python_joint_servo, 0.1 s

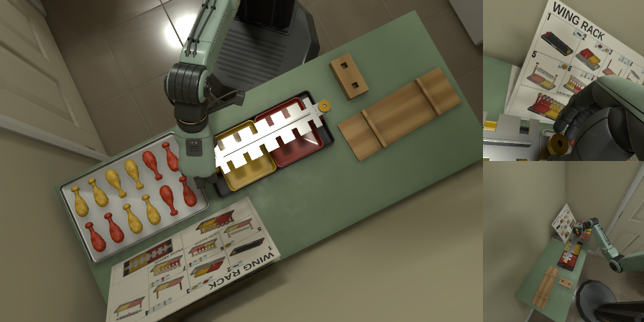R joints -3 11 100 9 -76 -14, 640 74 1019, 0 0 -100, 96 29 0, 30, tips 19 32 149, 31 81 150, 8 81 150, -14 49 79. Torso joints 833. Base. Camera 720 199 2028, -11 -5 -99, -31 95 -1
arm.servo_j([-0.046, 0.199, 1.752, 0.150, -1.323, -0.241])
arm.gripper.move(0.030)
arm.move_thumb(0.019, 0.032, 0.149)
arm.move_index(0.031, 0.081, 0.150)
arm.move_middle(0.008, 0.081, 0.150)
arm.move_ring(-0.014, 0.049, 0.079)
torso.move(0.833)
base.move(0.000, 0.000, 0.000)

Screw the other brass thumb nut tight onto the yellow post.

arm.servo_j([0.022, 0.245, 1.686, 0.352, -1.386, -0.574])
